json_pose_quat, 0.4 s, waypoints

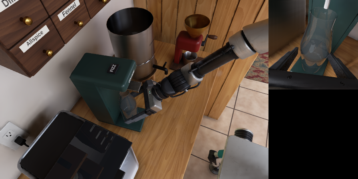R 736 34 88, 68 40 -62, 51 -86 0, 102. Camera 467 317 759, 35 -47 -81, -88 -46 -12
{"arm": {"position": [0.736, 0.034, 0.088], "rotation": [0.117, -0.867, -0.238, -0.422], "gripper": 0.102}}

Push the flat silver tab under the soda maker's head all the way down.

{"arm": {"position": [0.659, -0.011, 0.150], "rotation": [0.118, -0.864, -0.239, -0.427]}}
